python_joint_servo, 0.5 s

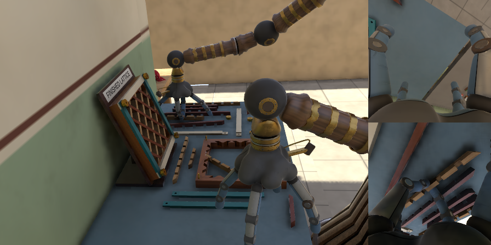R joints 28 49 -54 48 38 -83 104, 812 -332 23, -1 0 -100, -9 -100 0, 6, tips 0 -13 178, 144 0 158, 0 13 179, -139 0 161. L joints 96 35 -77 112 38 -115 -24, 479 562 170, 0 0 -100, -94 34 0, 195, tips 0 110 179, 110 0 179, 0 -110 179, -110 0 179. Torso joints 510. Base. Camera 527 1216 713, 16 -89 -42, -99 -14 -9
right.servo_j([0.482, 0.847, -0.944, 0.831, 0.658, -1.452, 1.821])
right.gripper.move(0.006)
right.move_thumb(0.000, -0.013, 0.178)
right.move_index(0.144, 0.000, 0.158)
right.move_middle(0.000, 0.013, 0.179)
right.move_ring(-0.139, 0.000, 0.161)
left.servo_j([1.678, 0.614, -1.337, 1.949, 0.664, -2.010, -0.414])
left.gripper.move(0.195)
left.move_thumb(0.000, 0.110, 0.179)
left.move_index(0.110, 0.000, 0.179)
left.move_middle(0.000, -0.110, 0.179)
left.move_ring(-0.110, 0.000, 0.179)
torso.move(0.510)
base.move(0.000, 0.000, 0.000)

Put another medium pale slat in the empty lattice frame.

right.servo_j([0.529, 0.855, -0.982, 0.938, 0.680, -1.523, 1.863])
right.gripper.move(0.000)
right.move_thumb(0.000, 0.000, 0.171)
right.move_index(0.144, 0.000, 0.159)
right.move_middle(0.000, -0.007, 0.166)
right.move_ring(-0.140, 0.000, 0.160)
left.servo_j([1.677, 0.614, -1.336, 1.950, 0.666, -2.012, -0.412])
torso.move(0.509)
